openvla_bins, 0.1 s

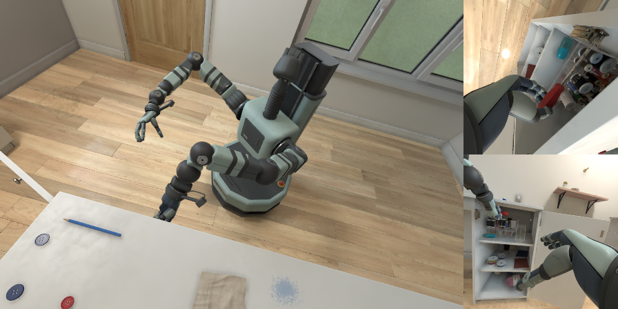R -338 -74 888, 26 96 7, -52 21 -83, 81, tips 13 -10 103, 18 89 104, 3 90 105, -11 90 102. L -225 224 602, -51 69 -52, 21 -48 -85, 17, tips 10 -24 104, 20 -53 105, 5 -53 105, -8 -32 49. Camera 1333, 17 -61 -78

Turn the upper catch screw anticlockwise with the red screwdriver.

128 128 128 128 128 128 255 128 128 128 128 128 128 128 128 128 128 128 128 128 128 128 120 125 128 5 128 128 128 128 128 128 128 128 128 128 128 128
